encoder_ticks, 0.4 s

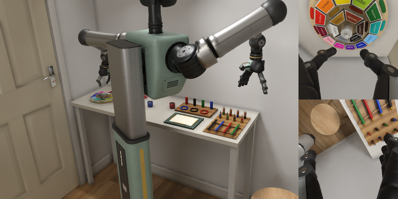R joints 125 28 -124 105 -66 25 74, 522 -156 274, 0 0 -100, 0 100 0, 126, tips 0 -75 145, 23 74 147, 0 74 147, -23 74 147. L joints 80 128 -105 88 -57 -12 67, 44 827 128, -6 36 -93, -96 -28 -5, 46, tips 0 33 145, 23 -101 131, 0 -31 147, -23 -99 132. Torso joints 767. Base. Camera -577 -1132 797, 42 83 -38, 88 -47 -6
3466,2363,634,3248,1302,2328,2889,126,0,-75,145,23,74,147,0,74,147,-23,74,147,2961,3508,852,3050,1404,1915,2809,46,0,33,145,23,-101,131,0,-31,147,-23,-99,132,767,0,0,2048

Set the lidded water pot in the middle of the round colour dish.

3466,2362,634,3247,1302,2329,2890,126,0,-75,145,23,74,147,0,74,147,-23,74,147,2943,3578,895,3135,1285,2069,2828,46,0,33,145,23,-103,128,0,-31,147,-23,-102,130,767,0,0,2048
